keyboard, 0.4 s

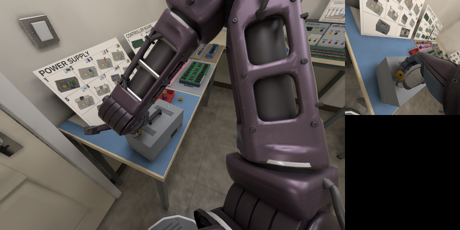R -116 350 265, 0 100 -1, -13 1 99, 25, tips 13 21 105, 21 59 106, 4 59 106, -9 36 48, -18 34 44. Base. Head -31 46. Camera 482, 0 72 70, 100 0 0

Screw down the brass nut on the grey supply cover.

> f1 q45 middle 1 1 0 ring 0 -2 3 little -1 0 1
